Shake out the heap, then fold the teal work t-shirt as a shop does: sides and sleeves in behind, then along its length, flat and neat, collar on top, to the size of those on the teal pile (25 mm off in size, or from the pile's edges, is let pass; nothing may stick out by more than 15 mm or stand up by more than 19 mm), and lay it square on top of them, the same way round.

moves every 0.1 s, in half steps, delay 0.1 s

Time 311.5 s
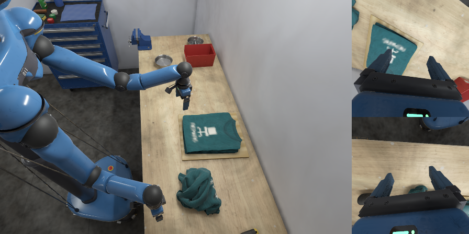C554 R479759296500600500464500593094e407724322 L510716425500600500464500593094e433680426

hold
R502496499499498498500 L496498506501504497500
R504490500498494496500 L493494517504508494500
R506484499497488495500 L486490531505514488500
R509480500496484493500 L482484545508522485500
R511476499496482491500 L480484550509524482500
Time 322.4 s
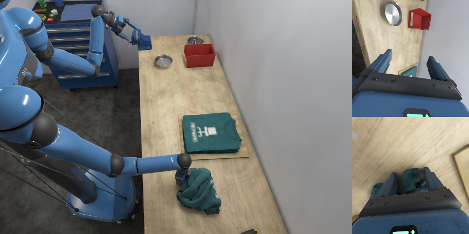C554 R511781340500600500538500592070e432716331 L433684538571567521569428497094e374707479

hold
R500500500
hold
hold
R498500501500500500490
R500502500500500500490
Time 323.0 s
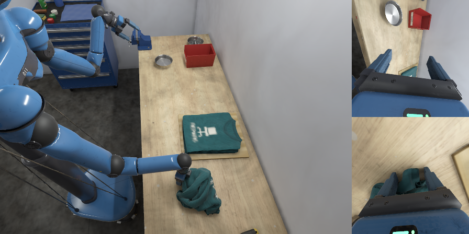C554 R511781340500600500538500592070e432717331 L433684538571567521569428497094e374707479

R500504500500500500490
hold
hold
hold
hold
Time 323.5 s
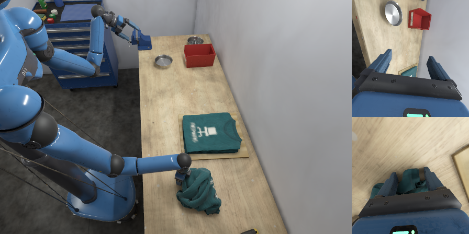C554 R511781340500600500538500592066e432716331 L433684538571567521569428497094e374707479

R499506498500498500497
R499504498
R499504498500500500500
R500504500500500500490
hold
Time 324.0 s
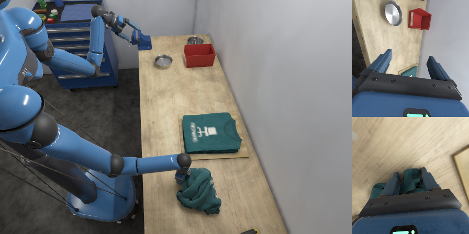C554 R511781340500600500538500593050e432717331 L433684538571567521569428497094e374707479

hold
hold
R500504500500500500490
R500504500500500500490
R500504500500502500497
hold
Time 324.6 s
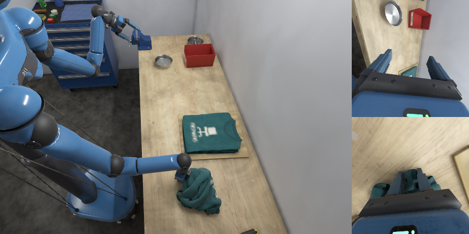C554 R511781340500600500538500593033e432717331 L433684538571567521569428497094e374707479

R502504499500500500490
hold
hold
hold
R502504499500500500490
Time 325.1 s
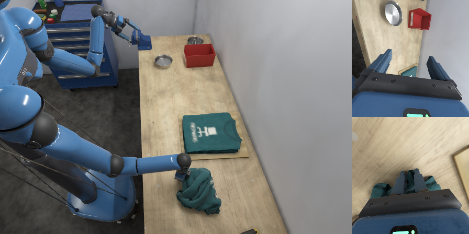C554 R511781340500600500538500593023e432717331 L433684538571567521569428497094e374707479

R502504499500500500490
R500504500500500500497
hold
hold
R500504500500500500508
hold
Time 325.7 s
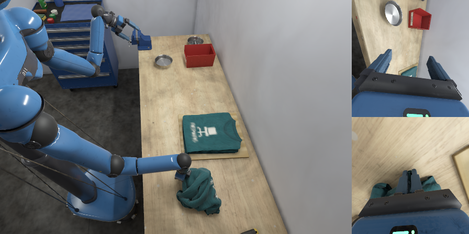C554 R511781340500600500538500593011e432717331 L433684538571567521569428497094e374707479

hold
R500504500500500500495
R500504500500500500494
R500504500500500500494
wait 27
R500502500
hold
R500504500
hold
hold
hold
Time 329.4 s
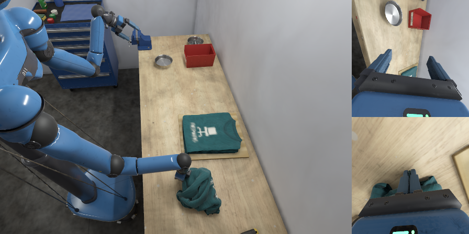C554 R511781340500600500538500593007e432717331 L433684538571567521569428497094e374707479

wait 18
R500486500501498497500
R500468500501496493500
R502444499499494489500
R500428500501492488500
R498422501500492487500
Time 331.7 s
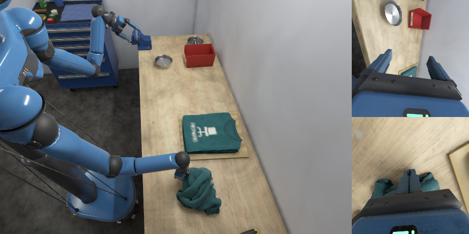C554 R511772340506600500534498594007e427718331 L434684538571567521569428497094e374707479

R500422500500492487500
R501424502500490487500
R503424501500490487500
R501424502501492488500
R500426500501492488500
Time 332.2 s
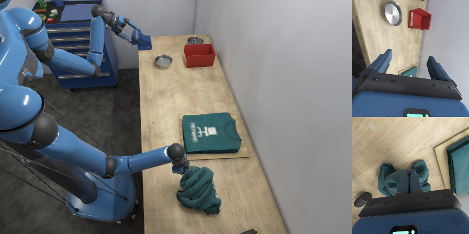C554 R511751340519598502525493596007e425719331 L434684538571567521569428497094e374707479

R500440500502492490500
R500458500501494493500
R500478500
R500492500
hold
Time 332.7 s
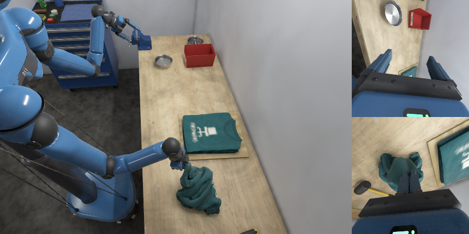C554 R511739341525597504520491598007e425719331 L433684538571567521569428497094e374707479

hold
hold
hold
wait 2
R503478501499500494500 L507498488498502496500
R504454500499498485500 L515496472499506494500
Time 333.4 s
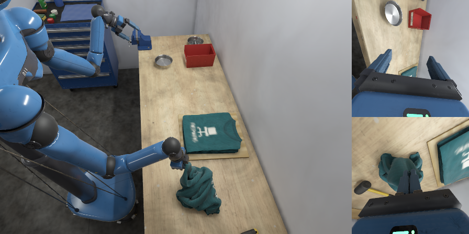C554 R511739341525597504520491598007e426719331 L433684538571567521569428497094e374707479

R509430500498496479500 L523492456499508489500
R511412499498494474500 L527490442497510486500
R512400501499494471500 L530490439497512484500
R510400502499494471500 L532490438497514484500
R510402502499494471500 L531490440495512485500
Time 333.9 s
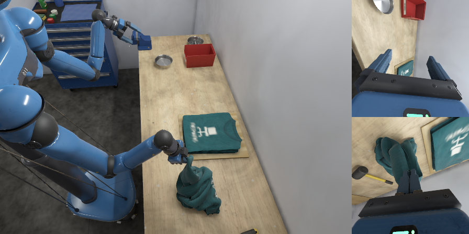C554 R513719341545589504514488598007e427719331 L440682526579559514561421493094e374711473

R512402501499494471500 L529490441495512485500
R512400501498494472500 L529492441497512484500
R512398501499494471500 L528490439497512486500
R510398502499494471500 L526490439497512486500
R509400500499494471500 L525490441497512484500
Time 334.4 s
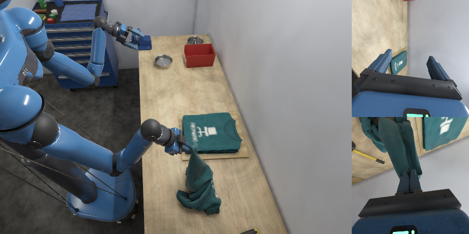C554 R516691341567574507505487599007e435715332 L449679509588548503548413489094e374715465

R507400501499494471500 L525490441497512484500
R507398501499494471500 L522490440497514484500
R508396503499494471500 L520490441497514484500
R506396504499496471500 L518492442496512487500
R505398502498498474500 L518492442495512489500
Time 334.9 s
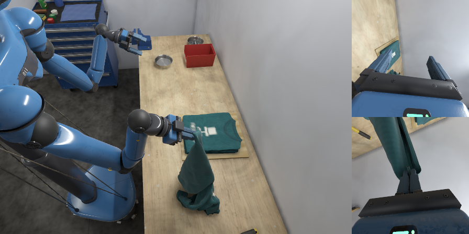C554 R519663342584554511496487599007e446708333 L455677493594534491533406487094e373719456

R505398502498498479500 L518490440495514489500
R505400502499498480500 L516492441494516492500
R503400501499498480500 L516492441495516494500
R503398501498500481500 L516492441495518494500
R504398503498500481500 L514492442494518492500
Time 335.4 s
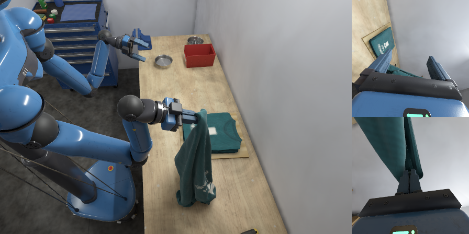C554 R520635342593536512491490599007e461694335 L460675476594525477523403488094e372721450

R504400503499500480500 L514492442494516492500
R502398504499500480500 L514492442495516494500
R501398502498498481500 L514492442495516494500
R501398502498498481500 L512494443495516494500
R501398502498500479500 L512494443495516494500
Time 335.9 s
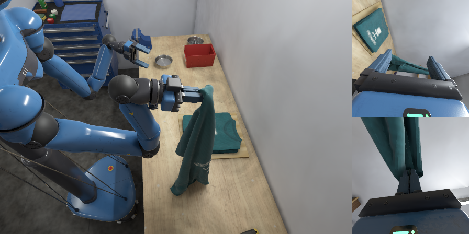C554 R521607343597519512489493599007e474675337 L465672460590517461515402491094e373721446

R502398504498500479500 L512492443494516492500
R502398504499500480500 L510492444492516493500
R500400504499500480500 L509492445495516494500
R500398504499498480500 L508492443495516494500
R499398503499498480500 L509492445495516494500
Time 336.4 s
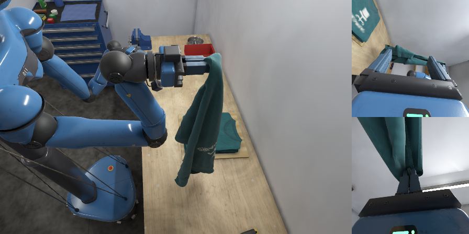C554 R522580344599502512488496599007e480657339 L468671444584509447507400494094e373722442

R497398504498500479500 L507492446494516492500
R497402504498500481500 L505494446494516492500
R497420504499500485500 L503496456496512495500
R497444504498500487500 L501496470496508497500
R499470503 L499496485
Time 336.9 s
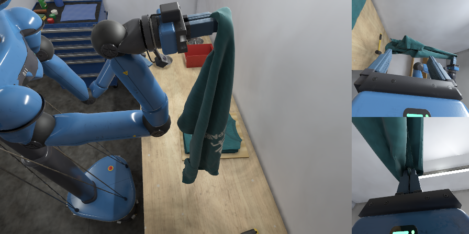C554 R522554345598486512487499599007e483640340 L470669430576501435501400499094e374722439

L500498496
hold
hold
hold
R497498499
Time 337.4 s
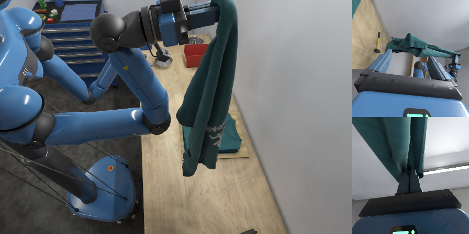C554 R522550345598483513487500599007e483638341 L471669428575500434500400500094e374722438

hold
hold
hold
hold
hold
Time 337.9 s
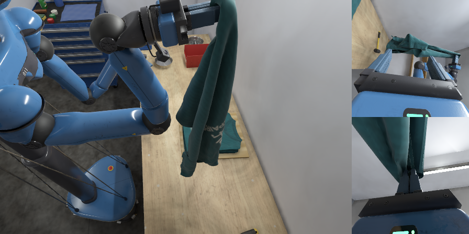C554 R522550345598483513487500599007e483638340 L470669428575500434500400500094e374722438

hold
hold
hold
hold
hold
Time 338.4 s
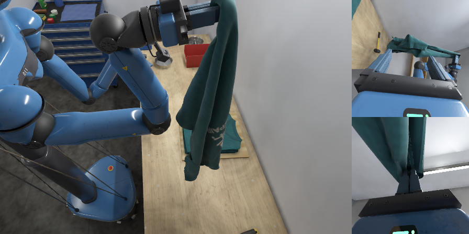C554 R522550345598483513487500599007e483638340 L471669428575500434500400500094e374722438

hold
hold
hold
hold
hold
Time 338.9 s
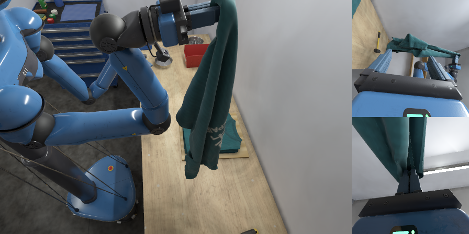C554 R522550345598483513487500599007e483638340 L471669428575500434500400500094e374722438

hold
hold
hold
hold
hold
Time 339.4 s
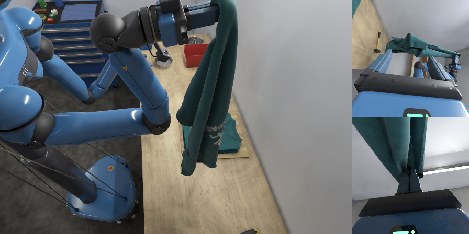C554 R522550345598483513487500599007e483638340 L471669428575500434500400500094e374722438

hold
hold
hold
hold
hold
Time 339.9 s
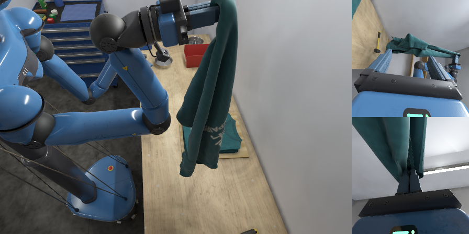C554 R522550345598483513487500599007e483638340 L471669428575500434500400500094e374722438

hold
hold
R498572523
R493646546
R496676555
